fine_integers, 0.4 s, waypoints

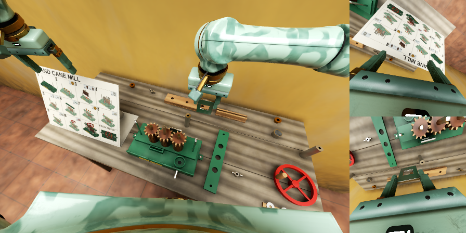R 429 -80 273, 10 -8 -99, 28 96 -5, 55. L 484 426 340, 15 1 -99, -1 100 1, 110. Base. Camera 125 5 622, 57 4 -82, 6 -100 0
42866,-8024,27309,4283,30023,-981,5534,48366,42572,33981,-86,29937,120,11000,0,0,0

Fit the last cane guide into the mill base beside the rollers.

35439,4700,29367,4126,29433,-1275,4524,48352,42546,34002,-83,29932,113,11000,3,3,0
